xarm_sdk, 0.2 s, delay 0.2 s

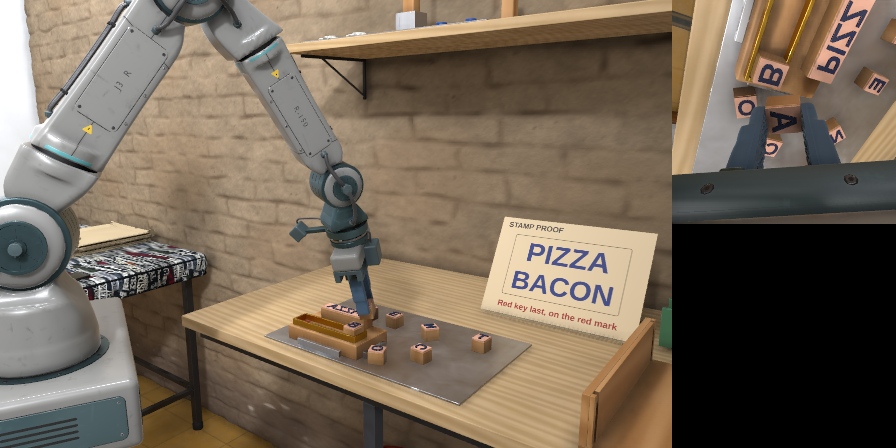R 555 37 101, 26 10 -96, 58 78 24, 27. Base. Camera 143 -803 433, 39 90 -20, 92 -40 -2
arm.set_servo_cartesian([554.7, 36.7, 101.4, 165.8, 8.3, 141.3])
arm.set_gripper_position(208)
base.move(0.0, 0.0, 0.0)

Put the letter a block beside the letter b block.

arm.set_servo_cartesian([524.8, 72.1, 97.0, 168.2, 1.0, 116.9])
arm.set_gripper_position(0)
